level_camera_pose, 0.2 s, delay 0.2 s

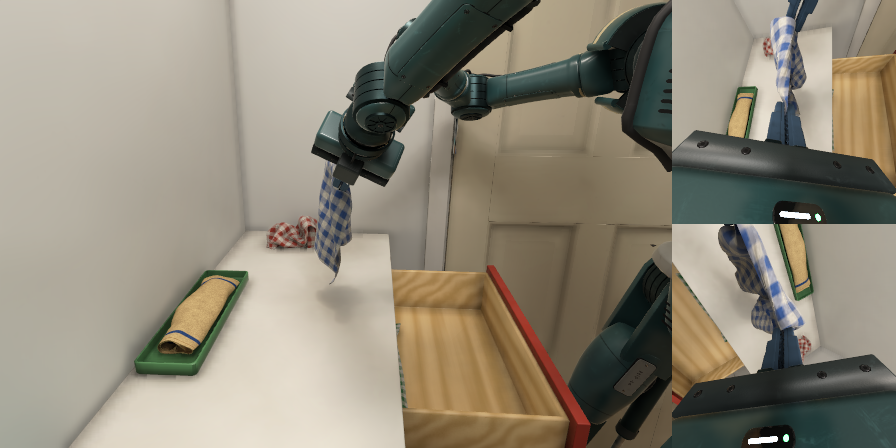R 27 133 810, -53 85 6, -83 -53 15, 4. L 10 158 676, -20 62 76, 91 41 -10, 2. Base. Camera 1208, 0 32 95, 100 0 0
R507533452447585506417447515004 L502539419480562576591541490002 B500500500

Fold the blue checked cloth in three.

R507533453447585506417447515006 L502539416480564574591541490000
